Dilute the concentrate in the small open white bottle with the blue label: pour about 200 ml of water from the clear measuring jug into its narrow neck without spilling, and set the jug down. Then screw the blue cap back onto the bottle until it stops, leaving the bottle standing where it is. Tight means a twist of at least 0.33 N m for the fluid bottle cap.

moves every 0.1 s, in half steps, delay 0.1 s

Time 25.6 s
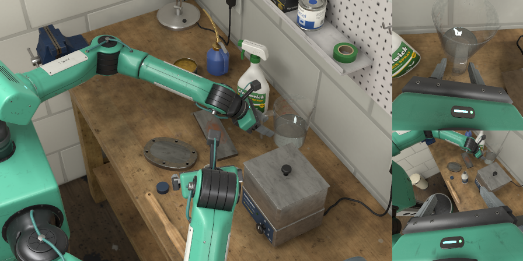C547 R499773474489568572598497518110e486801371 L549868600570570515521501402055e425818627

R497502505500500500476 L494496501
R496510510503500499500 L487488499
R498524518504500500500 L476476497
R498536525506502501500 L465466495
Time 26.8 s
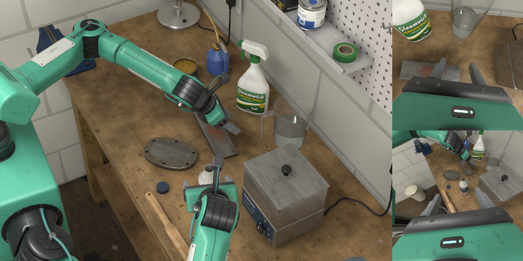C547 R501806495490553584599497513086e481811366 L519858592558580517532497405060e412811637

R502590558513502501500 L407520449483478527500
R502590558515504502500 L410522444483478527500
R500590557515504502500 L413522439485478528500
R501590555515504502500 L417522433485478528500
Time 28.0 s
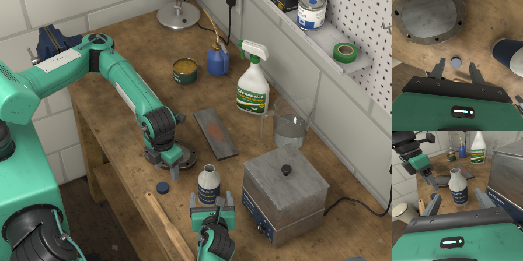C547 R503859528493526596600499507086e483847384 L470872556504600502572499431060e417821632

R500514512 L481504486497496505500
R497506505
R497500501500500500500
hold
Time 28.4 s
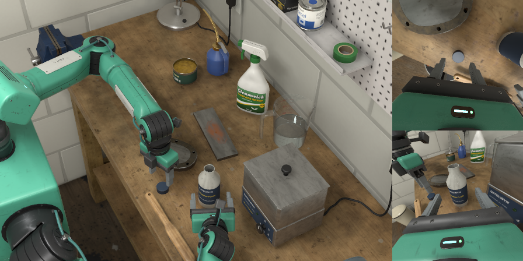C547 R503862530494525597600499506086e482851386 L467873554501600501574500433060e417823632

hold
R496502510 L497506501
R494504520 L498514499
R495508535 L498524499
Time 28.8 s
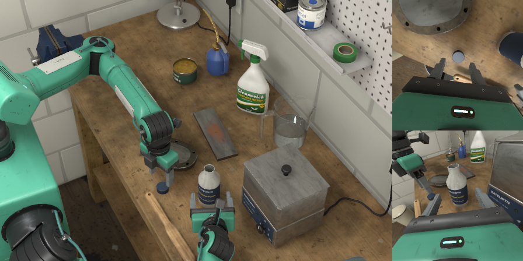C547 R503863531494525597600499507086e483851387 L467874554500600501574500432060e417823632

R496512545502500501500 L498530499
R495514553 L498536499
R491516556 L498538499e497516498
R494512548 L498534499e498510499
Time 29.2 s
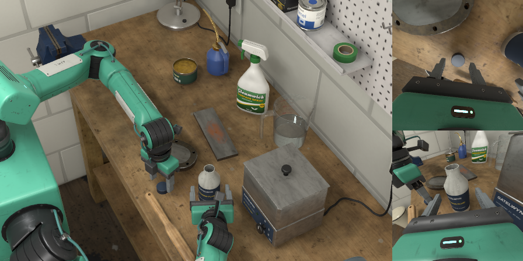C547 R502866541493524597600500507086e485855395 L467881553500600500574500432060e417826631

R495508535 L498524499
R497502524 L498514499
R496502514 L498506499
L497502501
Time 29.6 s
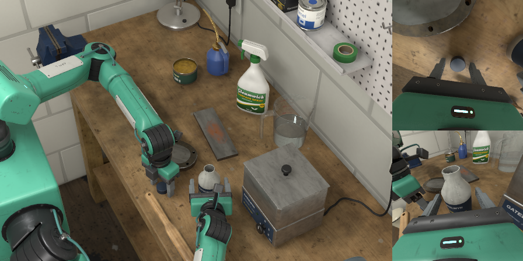C547 R502867548494524597600500507086e487858402 L468886553500600501574500432060e417828631

hold
R497498501
R497498501500500500493 L498500499500500500493
hold
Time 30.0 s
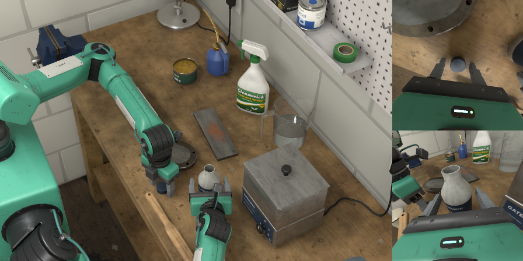C547 R501868548494524597600500507086e487858403 L468886553501600501574500432060e416828631

L498498499500500500493
R498498499500500500493 L498498499500500500493
L497498501500500500493
R497498501500500500493 L497498501500500500493
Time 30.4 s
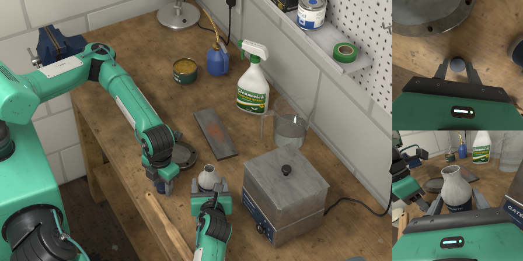C547 R502868548494524597600500507072e487858403 L468886553500600501574500432042e417828631

L497498501500500500493
R497498501500500500493 L498498499500500500493
hold
R497498501501500498493
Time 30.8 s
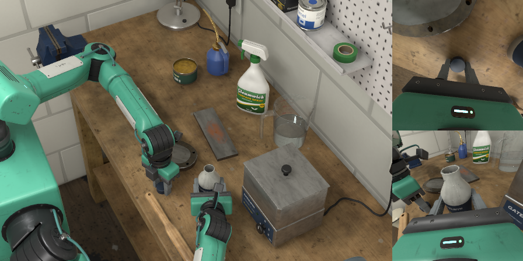C547 R502868548493524597600500507061e487859403 L468886553500600500574500432036e416828631

L497498501498500499493
R498498499500500500493 L497498501498500499504
R497498501500500500504 L498498499500500500500
L501488498
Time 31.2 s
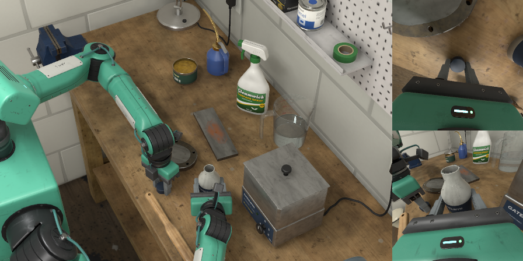C547 R502868548493524597600500507061e487859403 L467886554500600500574500432036e416828631

L504476498500498500500
L511458497500494500500
L521444497500488500500
L532426494500484500500
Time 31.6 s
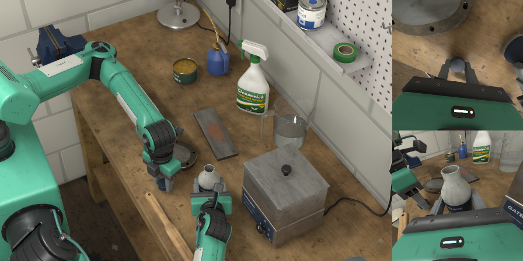C547 R501868548494524597600500507061e487859403 L469880553500600500576500435036e417826630

R498498499 L543412492500480500500
L552404488500476500500
L556404486500472500500
L557408481500470500500
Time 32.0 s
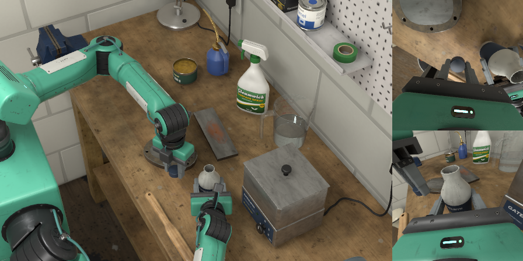C547 R501868548494524597600500507061e487859403 L479863551500600500585500447036e424819627

L554416477500470500500
L555434476501472498500
L558452475501474498500
L554472477500476500500
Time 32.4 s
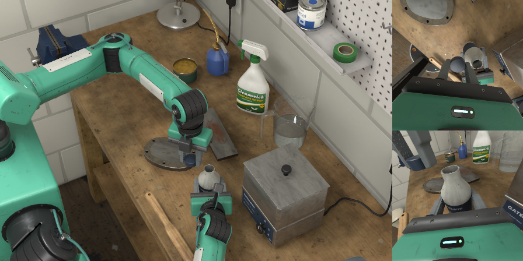C547 R502868548494524597600500507061e487859403 L491847547500600500594500466036e434810619

L547490482500480500500
L535502489499486497500
L524506496499492497500
L512504500
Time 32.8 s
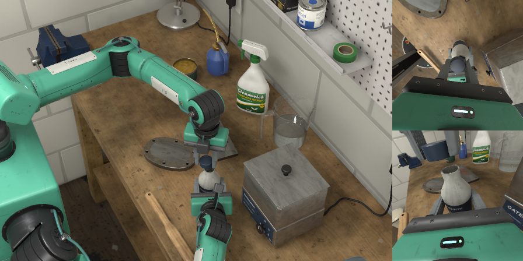C547 R502868548494524597600500507061e487859403 L501845543500600500598500478036e440807612

hold
hold
hold
hold
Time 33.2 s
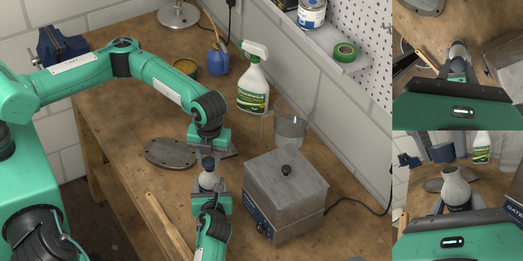C547 R502868548494524597600500507061e487859403 L502846543500600500598500479036e441807611

hold
R493496503
hold
hold
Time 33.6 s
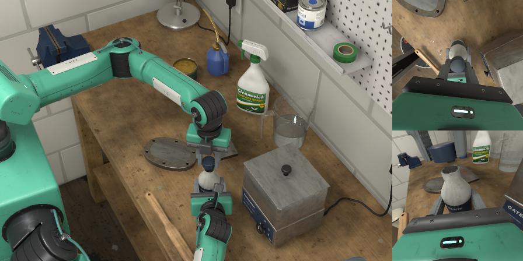C547 R501868548493524597600500507061e487859403 L502846543500600500598500479036e441807611

hold
hold
hold
R496496500
